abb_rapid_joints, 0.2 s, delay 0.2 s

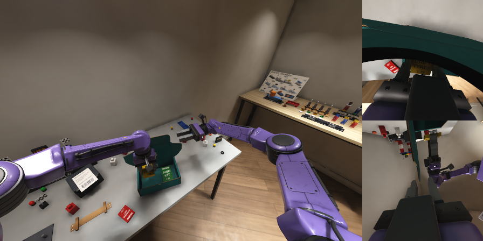R joints 93 46 64 66 40 -90 93, 588 -163 234, -5 100 -7, -100 -6 -5, 30. L joints 107 15 62 85 -47 -83 87, 521 28 121, 0 0 -100, 1 -100 0, 54. Torso joints 801. Base. Camera 134 -27 683, 77 -24 -58, -30 -95 0
T_ROB_R: MoveAbsJ [92.7,46.2,63.8,66.3,40.2,-89.6,92.8], vmax, fine, tool0;
T_ROB_R: g_MoveTo 30.1;
T_ROB_L: MoveAbsJ [107.0,14.9,62.4,84.8,-46.9,-82.6,86.6], vmax, fine, tool0;
T_ROB_L: g_MoveTo 54.4;
Set_torso [801.0];
Set_base [0.0,0.0,0.0];

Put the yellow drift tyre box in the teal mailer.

T_ROB_R: MoveAbsJ [91.1,45.5,64.6,66.7,43.2,-86.3,93.2], vmax, fine, tool0;
T_ROB_L: g_MoveTo 50.1;
Set_base [-0.1,0.0,0.0];
